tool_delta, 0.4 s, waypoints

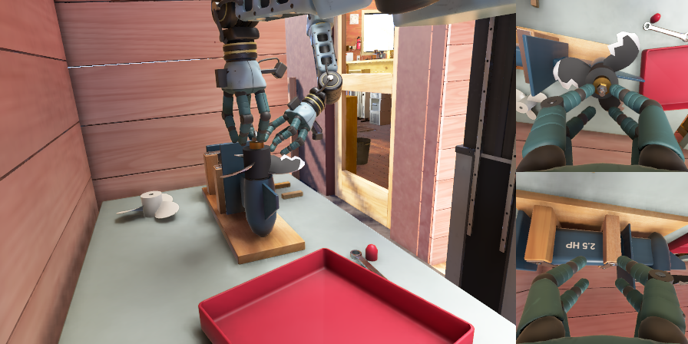R 31 194 890, -72 57 -40, 49 0 -87, 40, tips 19 -28 131, 19 28 131, -19 28 131, -19 -28 131. L -29 122 656, 1 100 0, 46 0 -89, 19, tips 19 17 131, 19 -17 131, -19 -17 131, -19 18 131. Base. Camera 355, -2 29 96, 100 7 0

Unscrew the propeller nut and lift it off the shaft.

R500500500500500500501t500500499i500500500m500500500r500500500 L509483500500499623501t500500500i500500500m500500501r500500500 B500500500
